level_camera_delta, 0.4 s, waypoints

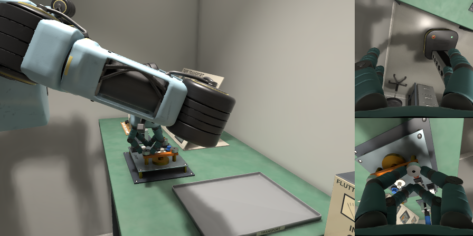R -84 292 763, 0 96 27, -100 -1 3, 19, tips 19 -18 130, 19 17 131, -19 5 131, -19 -6 131. L -405 100 1032, 0 100 0, 58 0 -81, 112, tips 19 66 131, 19 -66 131, -19 -66 131, -19 66 131. Base. Camera 373, 0 26 97, 100 -2 0

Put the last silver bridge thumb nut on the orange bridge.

R513500495501606500485t500513495i500478490m500477486r500523487 L500500500500500500500 B500500500
